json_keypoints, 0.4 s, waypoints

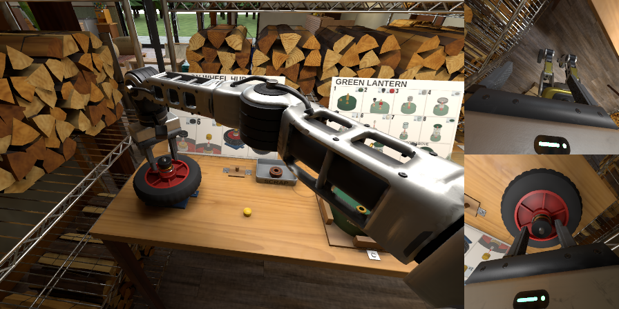R 590 -40 126, 0 0 -100, -31 95 0, 52. L 257 225 311, 0 0 -100, 0 -100 0, 110. Base. Head -24 37. Camera 119 -35 473, 73 -32 -60, -40 -91 0
{"right": {"points": [590.3, -39.8, 246.4, 601.2, -74.0, 126.3, 578.5, -5.3, 126.5]}, "left": {"points": [257.3, 224.6, 430.7, 257.3, 159.6, 310.7, 257.3, 289.6, 310.7]}, "base": [0.0, 0.0, 0.000], "head": [-0.417, 0.647]}

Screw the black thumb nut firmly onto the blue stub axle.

{"right": {"points": [590.2, -40.7, 246.4, 624.8, -49.8, 126.2, 555.2, -30.1, 126.5]}, "base": [0.1, 0.0, 0.000]}
